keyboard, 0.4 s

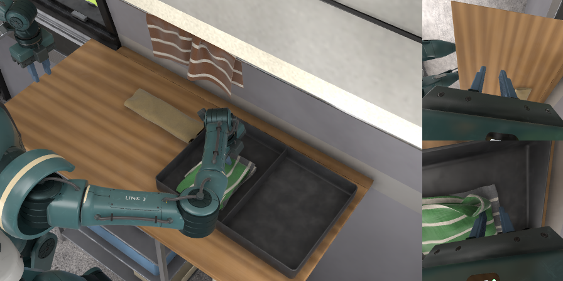R 59 1256 970, 18 96 23, 58 -29 76, 28. L -472 1132 1161, 1 100 1, 67 -1 74, 30. Base. Camera 1290, 0 78 63, 100 0 0

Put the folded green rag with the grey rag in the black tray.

R> r1 w1
